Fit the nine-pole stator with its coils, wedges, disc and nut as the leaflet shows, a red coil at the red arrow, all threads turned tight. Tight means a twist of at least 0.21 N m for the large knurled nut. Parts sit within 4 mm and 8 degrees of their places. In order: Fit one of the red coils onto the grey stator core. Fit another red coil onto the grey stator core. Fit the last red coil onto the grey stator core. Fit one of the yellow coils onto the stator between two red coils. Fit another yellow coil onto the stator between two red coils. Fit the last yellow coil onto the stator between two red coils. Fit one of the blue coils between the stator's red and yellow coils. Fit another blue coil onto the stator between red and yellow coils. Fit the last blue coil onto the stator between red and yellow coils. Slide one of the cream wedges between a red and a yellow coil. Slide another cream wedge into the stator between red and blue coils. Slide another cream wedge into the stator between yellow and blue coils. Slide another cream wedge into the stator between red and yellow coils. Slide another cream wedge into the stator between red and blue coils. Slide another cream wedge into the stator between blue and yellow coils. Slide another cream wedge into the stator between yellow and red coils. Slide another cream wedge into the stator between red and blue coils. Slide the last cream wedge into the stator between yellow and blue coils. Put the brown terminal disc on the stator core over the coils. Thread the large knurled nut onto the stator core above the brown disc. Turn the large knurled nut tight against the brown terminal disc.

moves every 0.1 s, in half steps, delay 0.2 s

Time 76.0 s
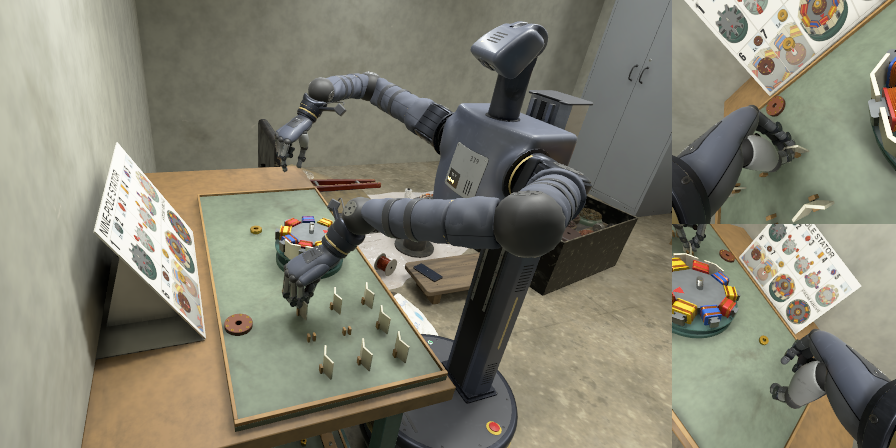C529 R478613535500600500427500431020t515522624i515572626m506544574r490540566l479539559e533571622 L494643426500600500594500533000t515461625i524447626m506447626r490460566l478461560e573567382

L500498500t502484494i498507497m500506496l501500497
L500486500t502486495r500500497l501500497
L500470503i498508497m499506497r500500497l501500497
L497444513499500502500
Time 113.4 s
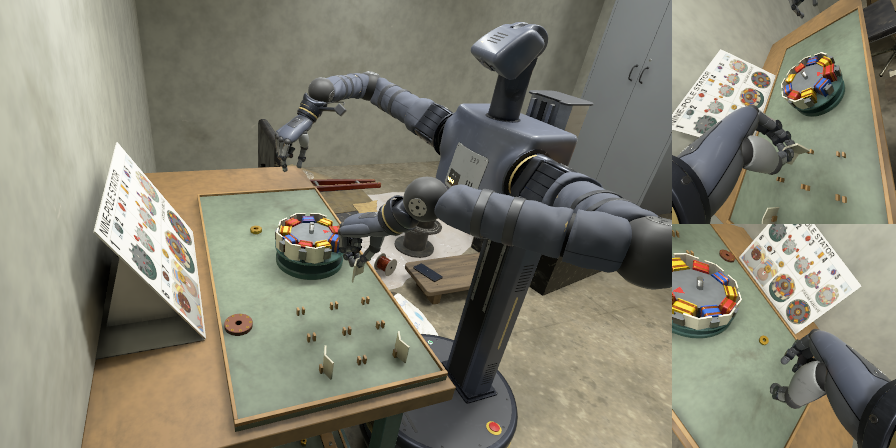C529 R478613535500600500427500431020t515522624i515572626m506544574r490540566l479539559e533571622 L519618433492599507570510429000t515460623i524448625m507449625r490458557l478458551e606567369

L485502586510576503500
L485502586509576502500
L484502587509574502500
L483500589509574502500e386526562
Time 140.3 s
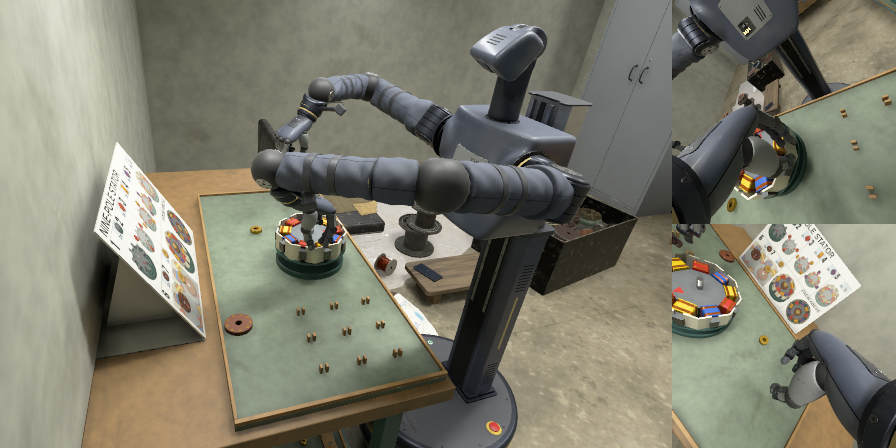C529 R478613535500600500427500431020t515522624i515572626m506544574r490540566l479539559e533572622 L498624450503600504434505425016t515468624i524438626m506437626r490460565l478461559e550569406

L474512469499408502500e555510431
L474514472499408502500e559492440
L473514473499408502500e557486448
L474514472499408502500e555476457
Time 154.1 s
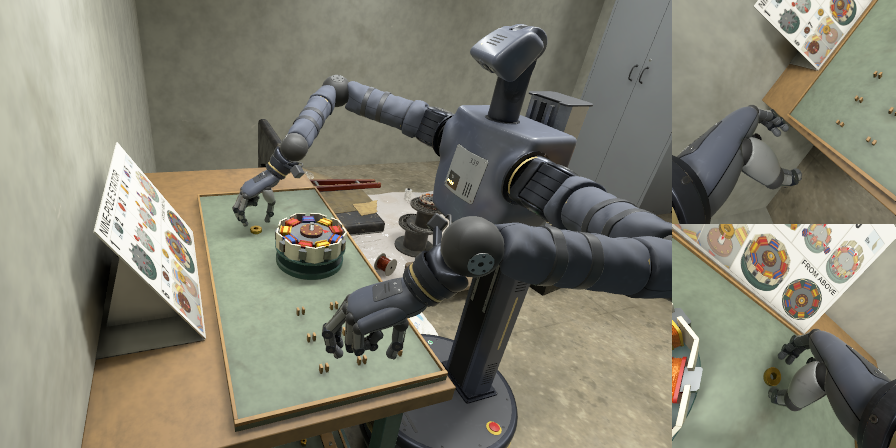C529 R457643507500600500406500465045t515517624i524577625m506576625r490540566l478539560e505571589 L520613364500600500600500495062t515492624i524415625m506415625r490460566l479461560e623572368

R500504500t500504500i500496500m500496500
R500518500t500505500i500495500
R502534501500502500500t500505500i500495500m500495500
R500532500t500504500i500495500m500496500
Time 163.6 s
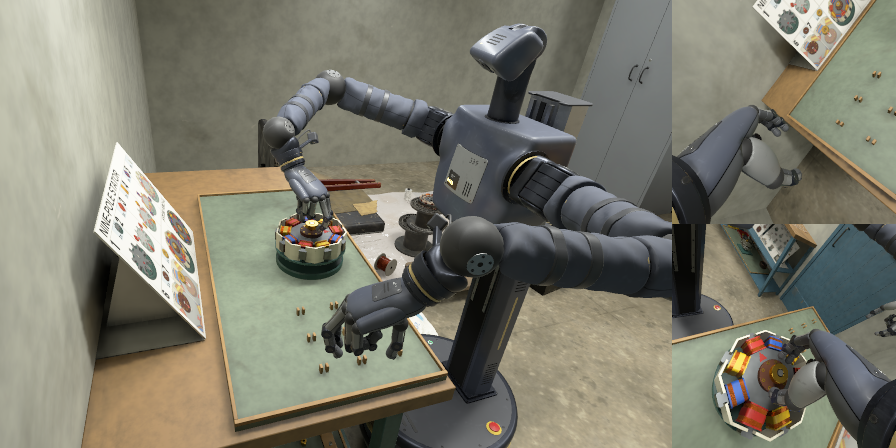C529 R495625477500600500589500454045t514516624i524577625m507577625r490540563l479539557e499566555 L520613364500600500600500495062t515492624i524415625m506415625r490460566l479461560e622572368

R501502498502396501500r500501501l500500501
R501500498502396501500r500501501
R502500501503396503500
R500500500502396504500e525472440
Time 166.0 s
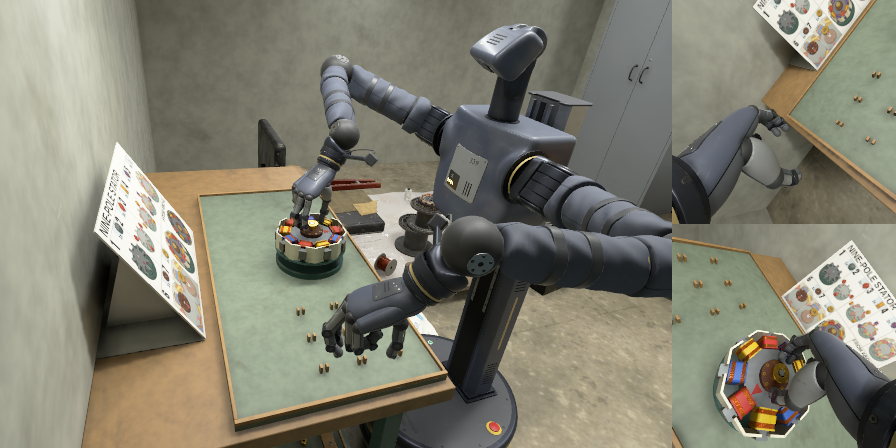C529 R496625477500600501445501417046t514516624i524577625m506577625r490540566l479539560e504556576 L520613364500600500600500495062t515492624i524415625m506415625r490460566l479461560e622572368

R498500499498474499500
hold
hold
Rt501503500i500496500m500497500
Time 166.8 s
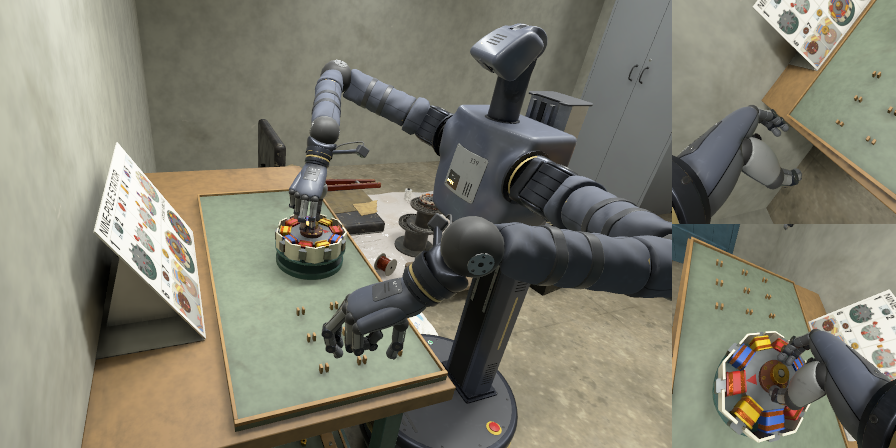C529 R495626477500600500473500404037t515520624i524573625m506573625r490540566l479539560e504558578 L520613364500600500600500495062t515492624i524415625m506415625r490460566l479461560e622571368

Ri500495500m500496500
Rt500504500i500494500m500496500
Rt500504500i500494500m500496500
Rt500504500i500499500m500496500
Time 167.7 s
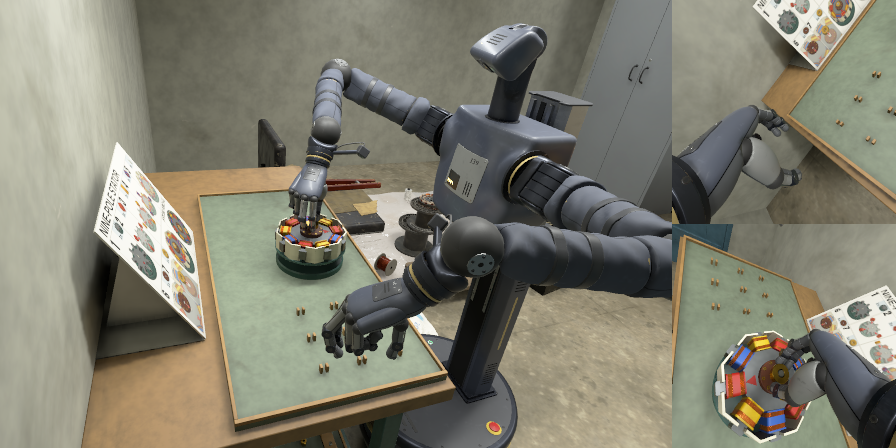C529 R495626477500600500460500408025t515525624i524565626m506566625r490540566l479539560e505556577 L520613364500600500600500495062t515492624i524415625m506415625r490460566l479461560e622571368

R500500500500594500500t503517496i498489497m500492497r500500497l501501497
R500500500502602501500t504519495i498489497m500491497r500500497e497472411
R500500500502606501500i498488496r500500497l500500498
R500500500500608500500r500500497l500500498
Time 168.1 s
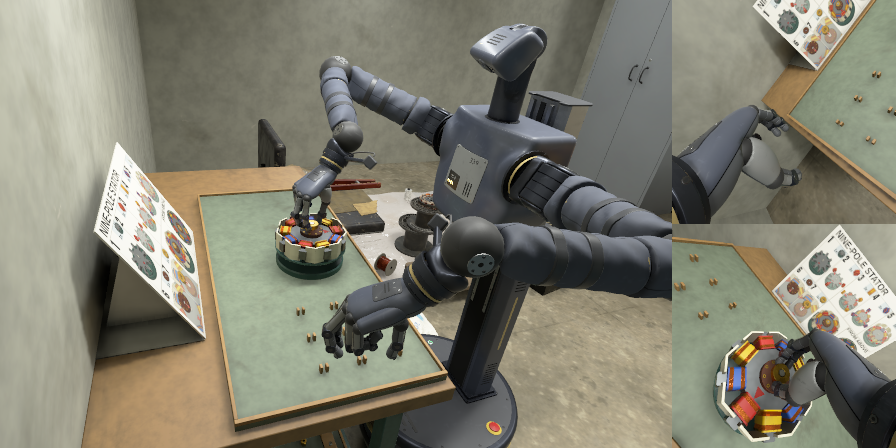C529 R495626477500600500413500451023t514527624i525565626m506566625r490540562l479540556e503553563 L520613364500600500600500495062t515492624i524415625m506415625r490460566l479461560e622572368

R500500500501608498500l500500498e507494398
R500500500501608498500
R502500501501608498500m500492497r500501498l500501498
R503500500501608498500
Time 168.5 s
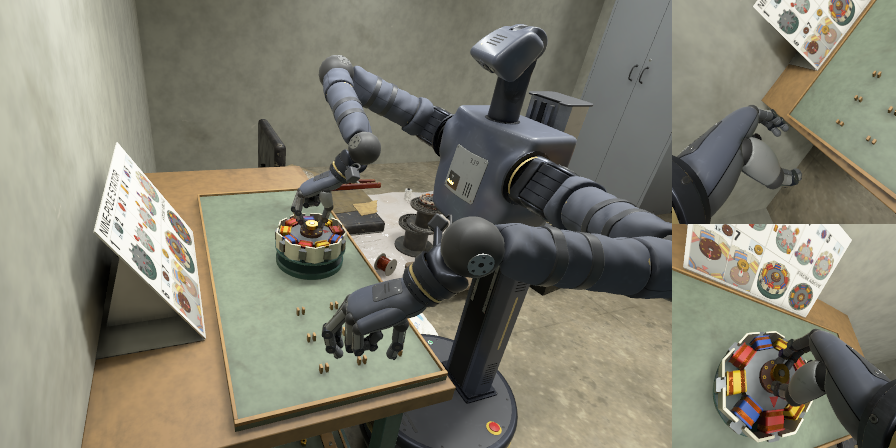C529 R495626477500600500404500528023t515526624i525564625m506565625r490540559l479540553e504551542 L520613364500600500600500495062t515492624i524415625m506415625r490460566l479461560e622571368

R503502500501608498500e514514434
R503502500500606500500t504519494r500501499l500501499e519502441
R501500498500606500500e516502454
R501500498500608500500
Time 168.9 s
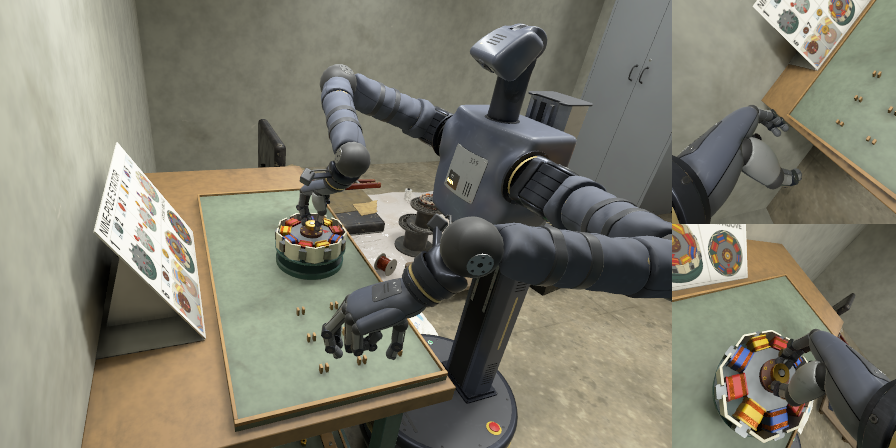C529 R495626477500600500454500589023t515526624i525564625m507565625r490541557l478541552e507554528 L520613364500600500600500495062t515492624i524415625m506415625r490460566l479461560e622572368

R500500500500608500500m499492497r499502499
R500500500500606500500
R500500500498606499500e486522514
R500500500498606499500
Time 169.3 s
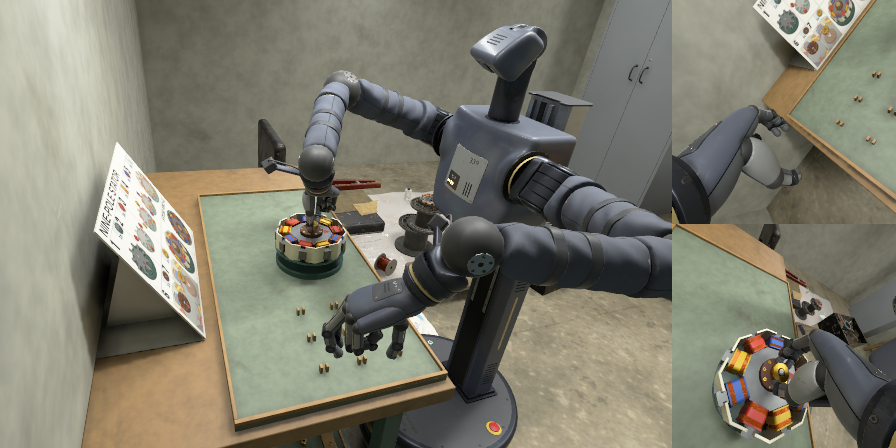C529 R495626477500600500533500595023t516527624i525565626m506566625r490542556l478542551e506559525 L520613364500600500600500495062t515492624i524415625m506415625r490460566l479461560e622572368

R500500500500606500500
R500500500500608500500
R500500500500608500500
R500500500498606499500
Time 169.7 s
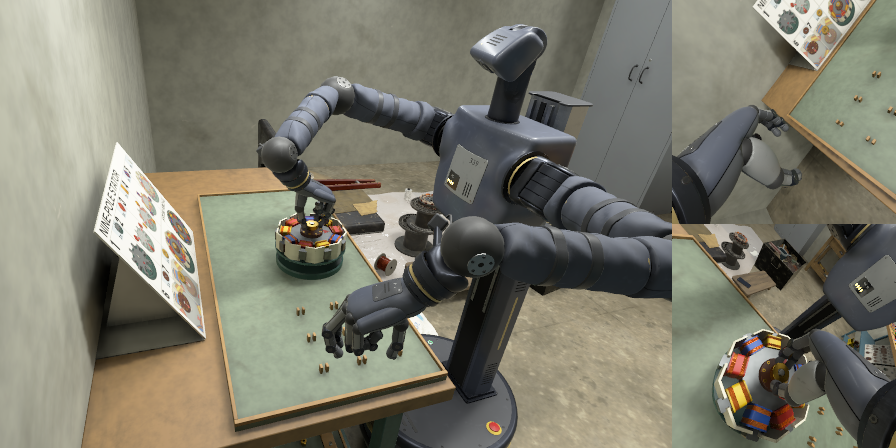C529 R495626477500600501590500543023t517527624i525565626m506565625r490543556l478542551e503562534 L520613364500600500600500495062t515492624i524415625m506415625r490460566l479461560e622572368

R500500500498606499500
R500500500500608500500
R500500500500608500500t501519494
R500500500499606502500
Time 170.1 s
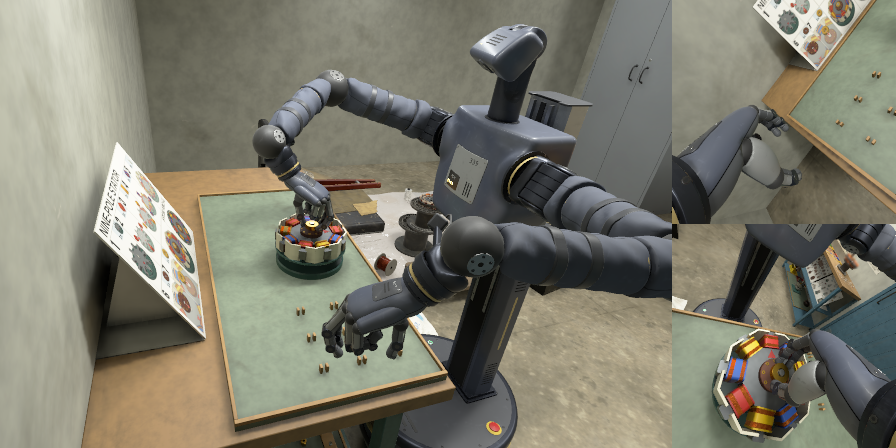C529 R495626477500600501594500465023t517527624i525565626m506565625r490543556l478542551e501558554 L520613364500600500600500495062t515492624i524415625m506415625r490460566l479461560e622572368

R500500500499606502500
R500500500499608502500e544414535
R501500498498596499500
R501500498498578499500
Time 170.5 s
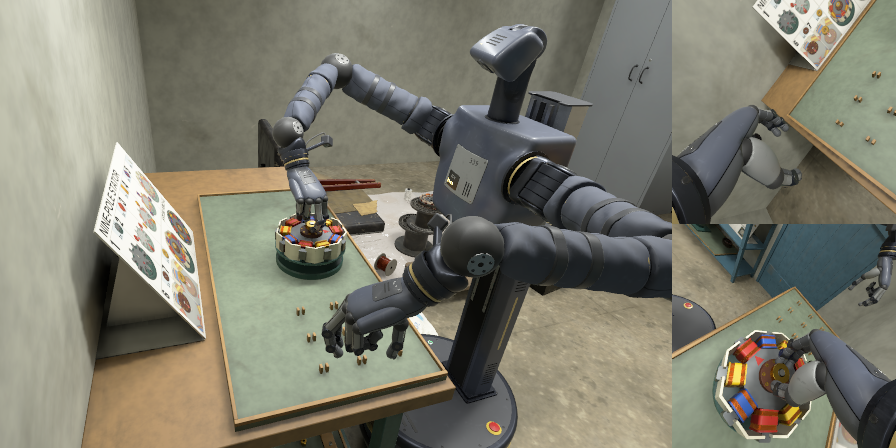C529 R495626477500600501540501408023t515527624i525564625m506565625r490543556l478542551e507545567 L520613364500600500600500495062t515492624i524415625m506415625r490460566l479461560e622572368

R500498500500552500500
R500498500500522503500
hold
hold
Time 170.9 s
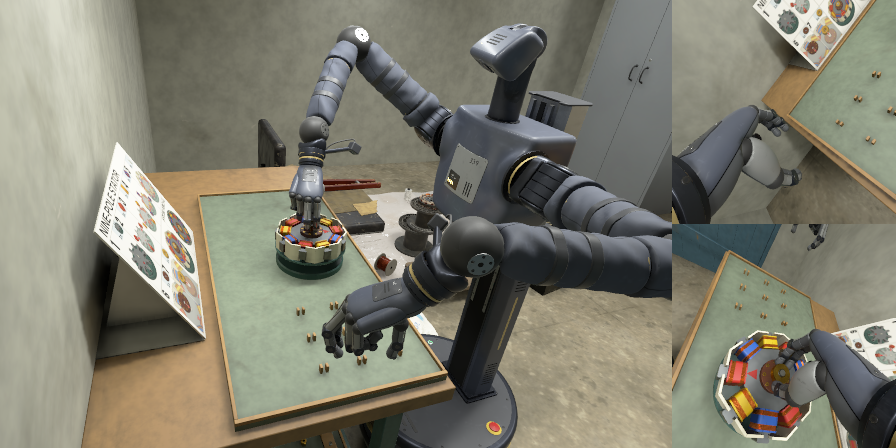C529 R496626477501600500491500400023t514526624i525564625m506565625r490543556l478542551e515531562 L520613363500600500600500495062t515492624i524415625m506415625r490460566l479461560e622572368

Rt503514497i498492498m500494498
R500498500t501504499i499498499m500498499
Rt500499500i500501500m500501500
R500498500500496500500t500498500i500502500m500502500
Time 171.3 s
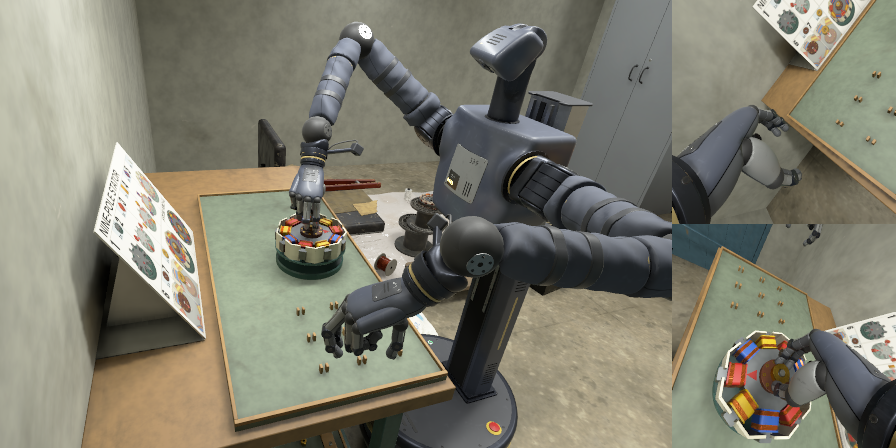C529 R496626477500600500491500400023t515526624i524564626m506565625r490543556l478542551e516531562 L520613364500600500600500495062t515492624i524415625m506415625r490460566l479461560e622572368

R500496500500476500500t500497500i500503500m500503500
R500496500500450500500t500496500i500505500m500505500
R497498500500426500500t500491500i500511500m500509500r500499502l500500503
R496500502500408500500t500493500r500498506l501498505
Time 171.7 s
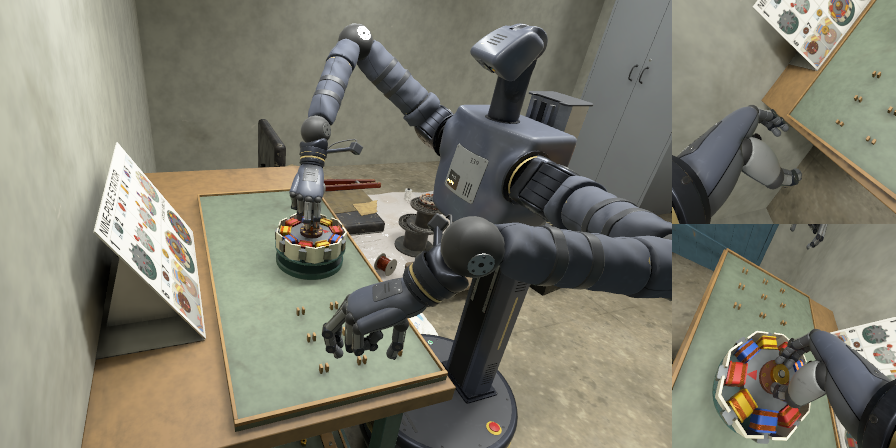C529 R496626477500600500503500400030t514523624i524567625m506568625r490543556l478542551e511538566 L520613363500600500600500495062t515492624i524415625m506415625r490460566l479461560e622572368

R497500500500400500500t501496500i499506500r500498505l500499503
R501500498501400498500m501502500r501497504l501498505
R504500498501400498500r500498503e480544422
R503500500500398500500r500499503
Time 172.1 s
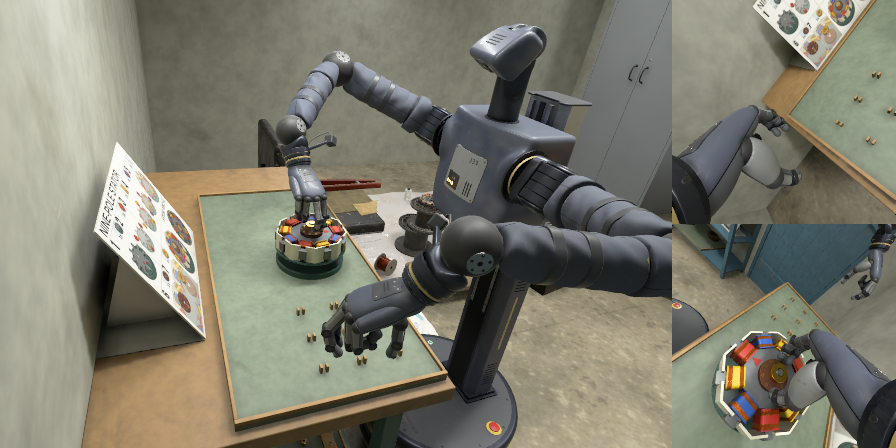C529 R495625477499600500566500425046t515516624i524577626m506576625r490541561l478540555e502556562 L520613364500600500600500495062t515492624i524415625m506415625r490460566l479461560e622572368

R501500498500398500500l500500502
R500502500502400501500r500500502
R503502500502400501500r500501501
R503500500502398501500r500501501e518500414
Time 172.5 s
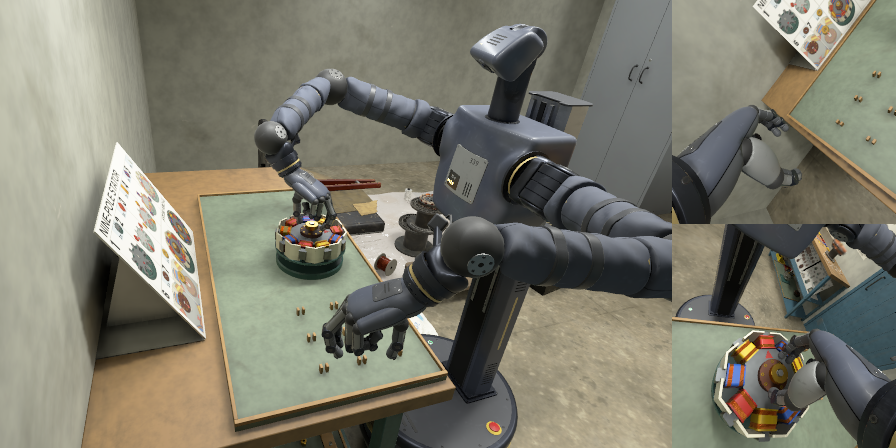C529 R495625477500600499599500490046t515516624i524577626m507577625r490539564l478539559e500562544 L520613364500600500600500495062t515492624i524415625m506415625r490460566l479461560e622572368

R501500498502398501500r500501501
R501500498503398503500
R501500498503400503500
R500500500500400503500
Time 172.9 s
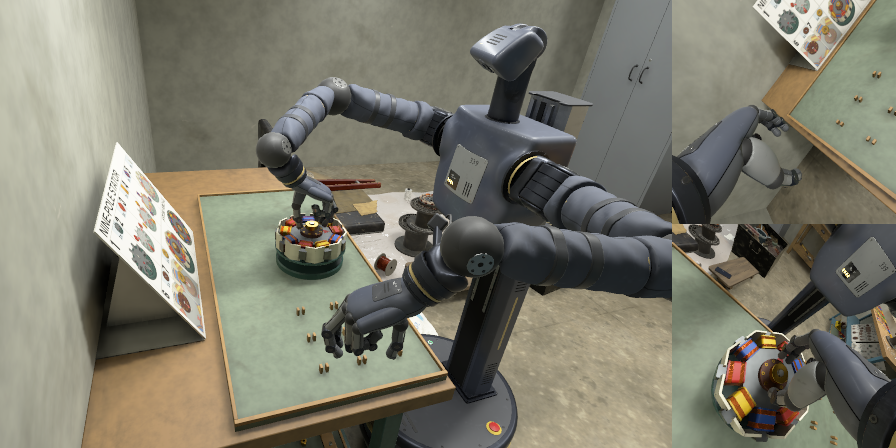C529 R495626477501600499579500561046t515516624i524577626m507577625r490540566l478539560e504563529 L520613363500600500600500495062t515492624i524415625m506415625r490460566l479461560e622572368

R502500501500398503500
R502498501500398503500e511468499
R501498498500400500500
R500500500500400500500
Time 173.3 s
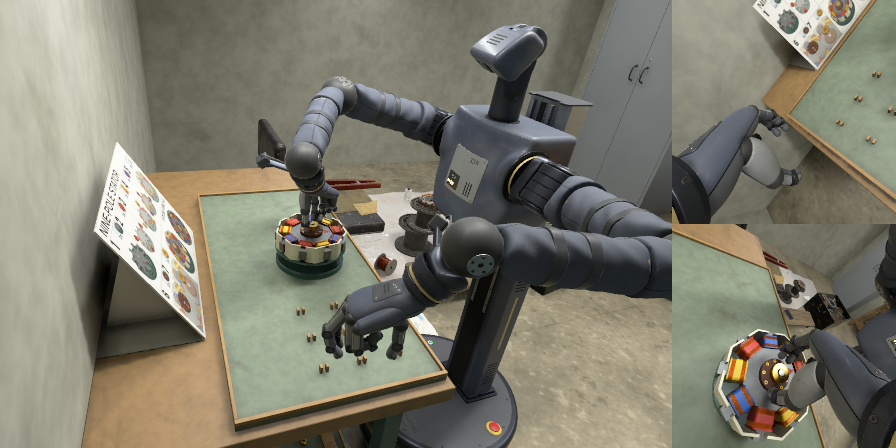C529 R495626477500600500516500599046t515516624i524577626m507577625r490540566l478539560e506558526 L520613363500600500600500495062t515492624i524415625m506415625r490460566l479461560e622572368

R500500500500400500500
R500498500500400500500e500466541
R502500501500400500500
R502500501499400502500
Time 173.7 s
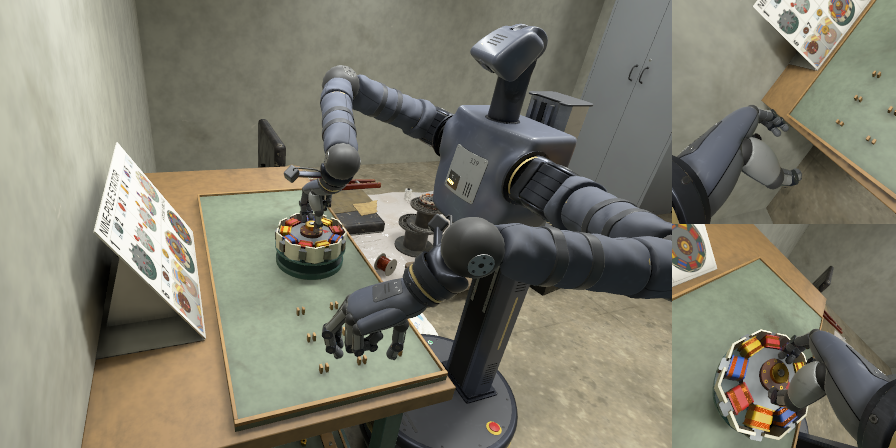C529 R495626477500600500444500583046t515516624i524577626m507577625r490540566l478539560e507552532 L520613363500600500600500495062t515492624i524415625m506415625r490460566l479461560e622572368

R500500500499400502500
R499500502500400500500
R500498503500400500500
R500498503500400500500e494506597
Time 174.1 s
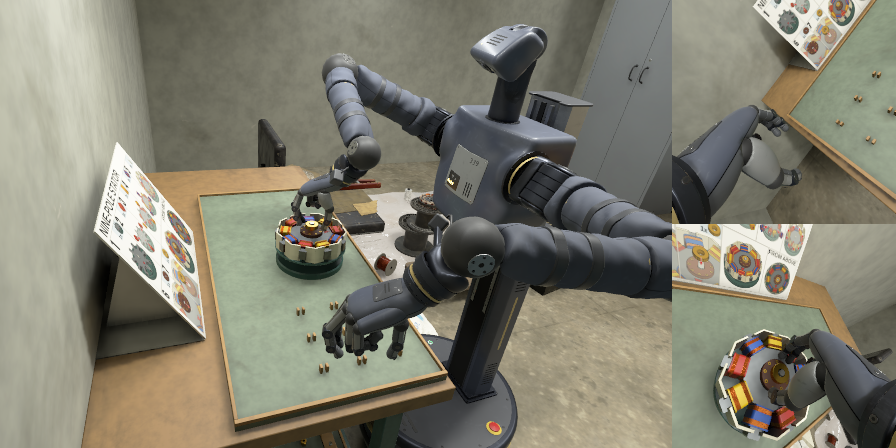C529 R495626477500600500402500522046t515516624i524577626m507577625r490540566l478539560e505549547 L520613363500600500600500495062t515492624i524415625m506415625r490460566l479461560e622572368

R499500502498400499500
R499502502498402499500
R499502502498410499500e503524577
R499502502498416499500e509508553
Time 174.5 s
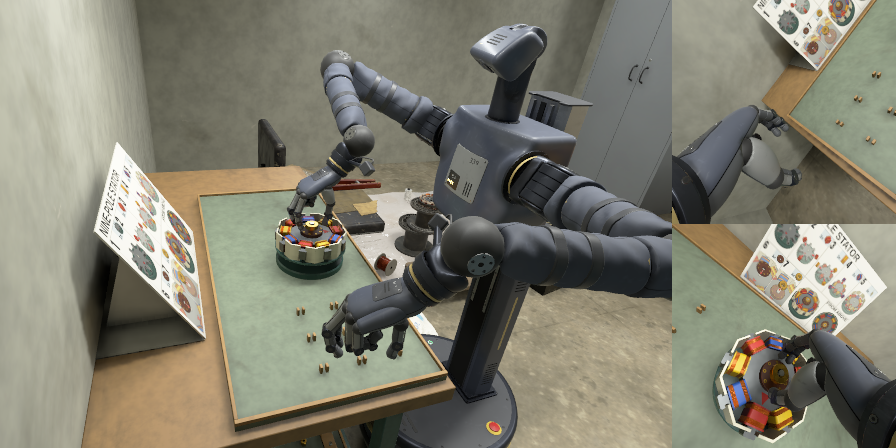C529 R496625477500600501414500449046t515516624i524577626m507577625r490540566l478539560e504552568 L520613364500600500600500495062t515492624i524415625m506415625r490460566l479461560e622572368

R497502500498424499500
R498500499498434499500
R497500500498452499500
Re499506507
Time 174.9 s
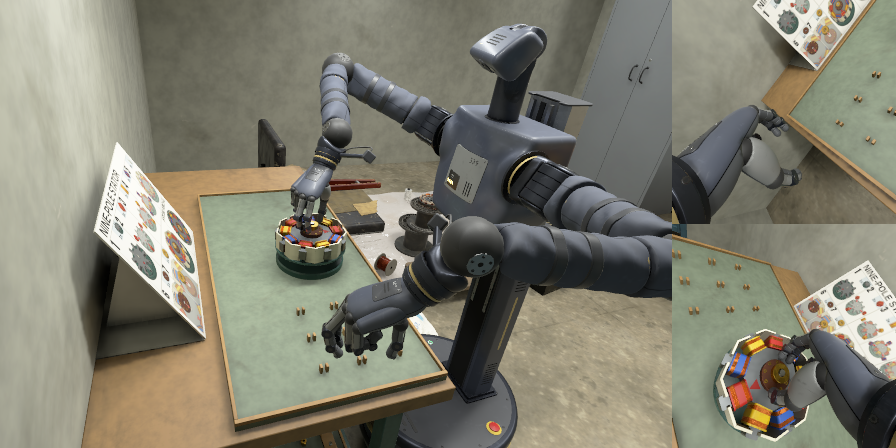C529 R496626477500600501459501409046t515516624i524577626m507577625r490540566l478539560e505555577 L520613364500600500600500495062t515492624i524415625m506415625r490460566l479461560e622572368

hold
R501500498500500500500
hold
Rt500505500i500495500m500495500
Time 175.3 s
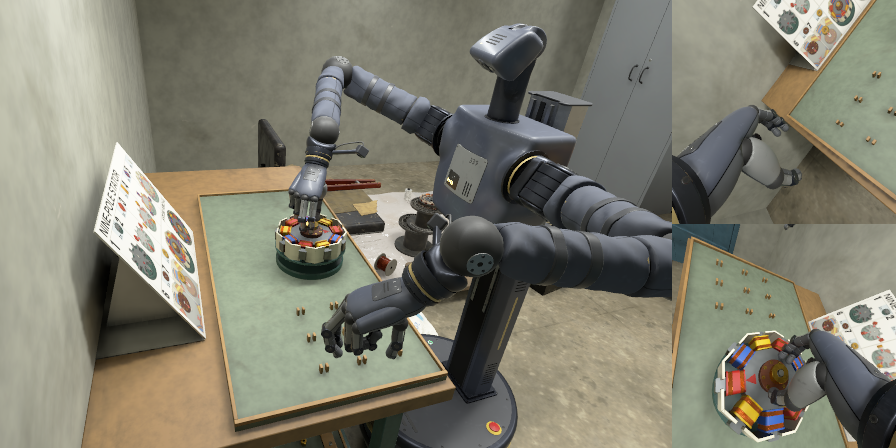C529 R495626477500600500473500404046t515516624i524577626m507577625r490540566l478539560e505556577 L520613364500600500600500495062t515492624i524415625m506415625r490460566l479461560e622572368

R499502502
Ri500494500m500495500
Rt500504500i500494500m500495500
Ri500494500m500495500
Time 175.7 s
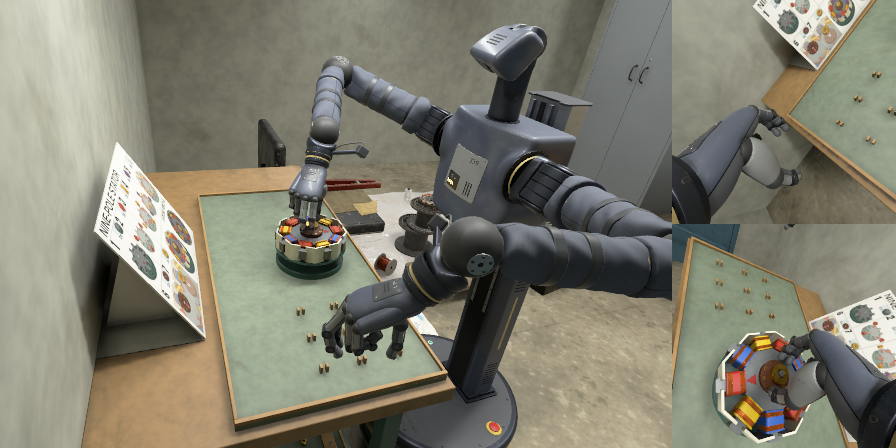C529 R495626477500600500473500404038t515520624i524573626m507573625r490540566l478539560e505556577 L520613364500600500600500495062t515492624i524415625m506415625r490460566l479461560e622572368

Rt500503500i500494500m500495500
Rt500504500i500494500m500495500
Ri500497500m500495500
Rt499500500m500499500
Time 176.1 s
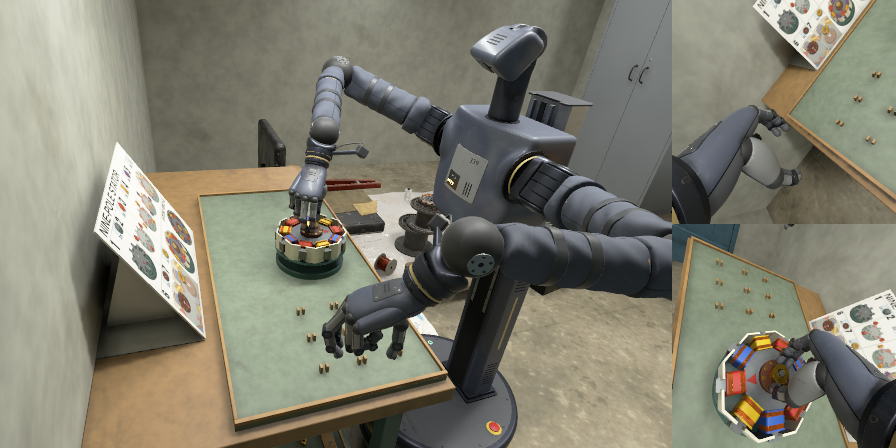C529 R495626477500600500473500404028t515523624i524566626m507567625r490540566l478539560e505556577 L520613364500600500600500495062t515492624i524415625m506415625r490460566l479461560e622572368

Rt500507498i499495498m500497498r500500499l501500499
R502502501500514500500t501515496i499491497m499494497r500500497l501500497
R502502501500540500500t502520494i499489496m499491496
R502502501500562500500t502519495r500500497l501500497e502482478
R500500500500578500500i498489497m500490497r500500497l501500498
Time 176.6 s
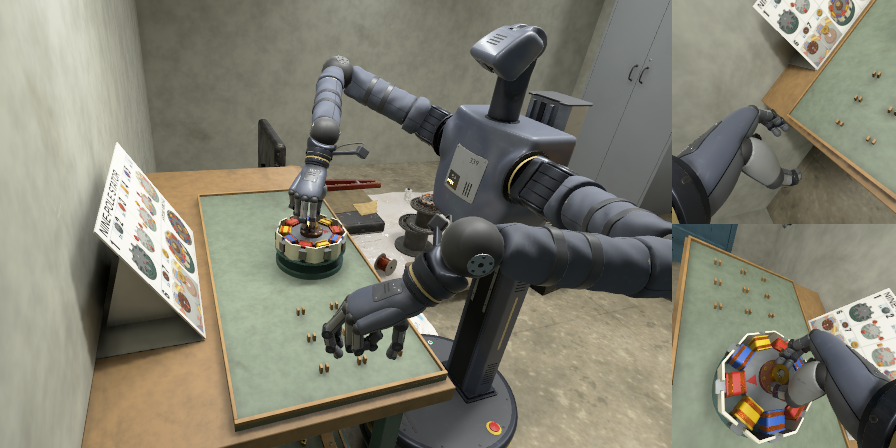C529 R495626477500600500466500406024t515525624i524564625m506566625r490540564l479539558e505553576 L520613364500600500600500495062t515492624i524415625m506415625r490460566l479461560e622572368

R500500500500590500500l500500498
R502500501500598500500r500500497l500500498
R502502501501604498500l500500498
R500502500503608500500t503518495m499490496r500501497l500501498
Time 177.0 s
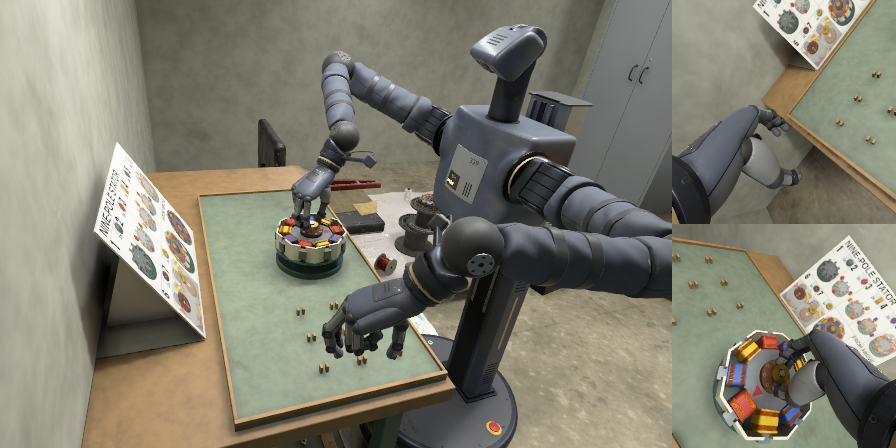C529 R495626477500600499418500442024t514526624i524564625m507566625r490540561l479539555e504550565 L520613364500600500600500495062t515492624i524415625m506415625r490460566l479461560e622572368

R502502501503610500500e508488391
R502502501503608500500
R503502500501608498500t503518495r500501499l500501498
R503502500501608498500
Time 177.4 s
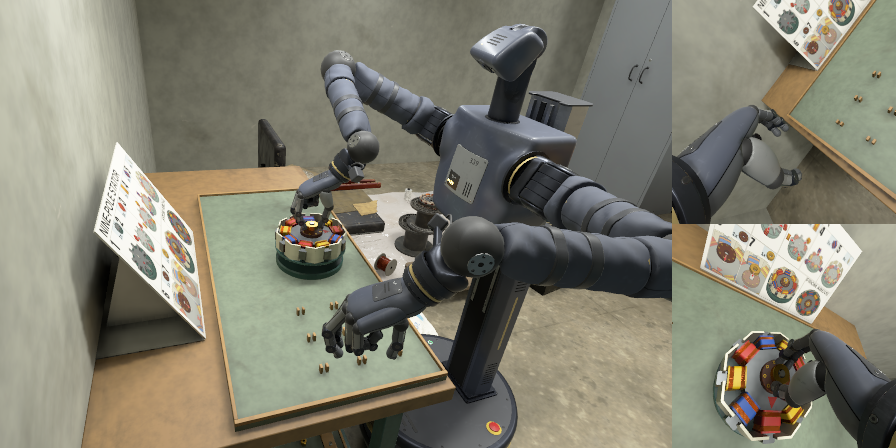C529 R495626477500600499402500518024t515526624i524564625m506565625r490541558l479540553e505548544 L520613363500600500600500495062t515492624i524415625m506415625r490460566l479461560e622571368

R503502500501608498500
R503502500501608498500r499501499l500501500e508526442
R503502500501608498500
R503502500500608500500
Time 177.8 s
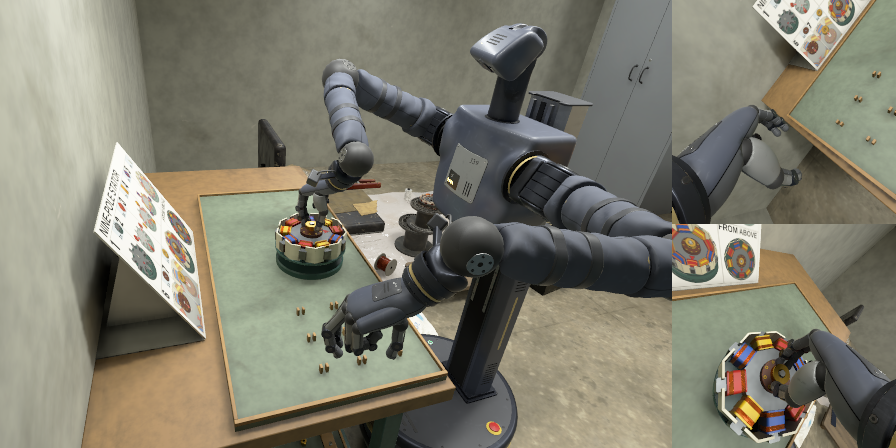C529 R495626477500600500445500583024t515526624i524564625m506565625r490542557l478541551e507553529 L520613364500600500600500495062t515492624i524415625m506415625r490460566l479461560e622572368

R501502498498606499500
R501502498498606499500
R503502497498608499500
R501502498498608499500e487516520
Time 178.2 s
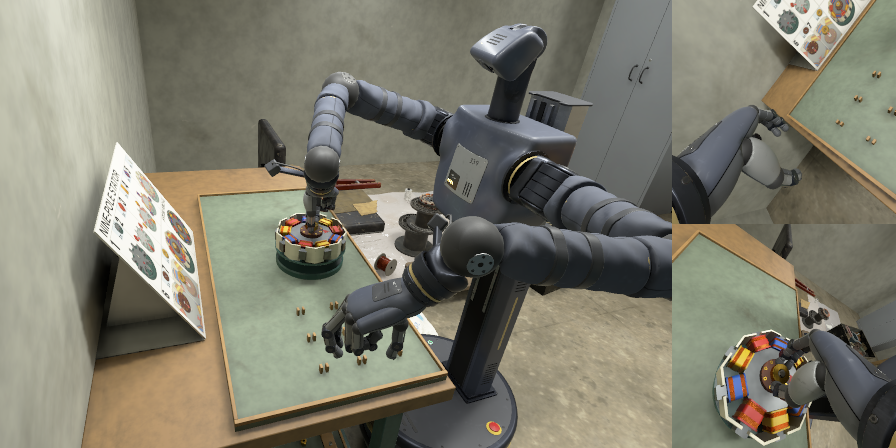C529 R495626477499600500521500598024t515526624i524564625m506565625r490542556l478542551e506560525 L520613364500600500600500495062t515492624i524415625m506415625r490460566l479461560e622572368

R500502497498608499500
R500500497498608499500
R498500499498608499500
R498500499499608502500
